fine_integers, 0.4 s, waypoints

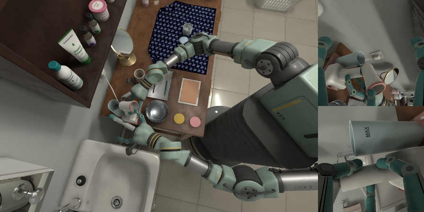R 582 -468 127, 92 21 -34, -40 42 -82, 38, tips 0 -26 144, 21 8 145, -29 16 146. L 619 -367 269, 43 -85 -30, 19 -23 95, 142, tips 0 82 147, 71 -41 147, -73 -41 146. Camera 547 -179 932, -14 -24 -96, -84 54 -1
58207,-46817,12712,-11691,15760,-5525,3777,0,-2565,14436,2057,811,14471,-2879,1594,14597,61851,-36725,26859,18148,4944,2765,14210,0,8200,14658,7109,-4104,14653,-7288,-4095,14589

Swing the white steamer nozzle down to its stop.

58161,-46737,12772,-11637,15760,-5481,2265,0,-2115,14293,537,1192,14045,-1230,346,13896,61514,-36452,24653,18135,4964,2820,14210,0,8202,14656,7110,-4105,14652,-6989,-4091,14690
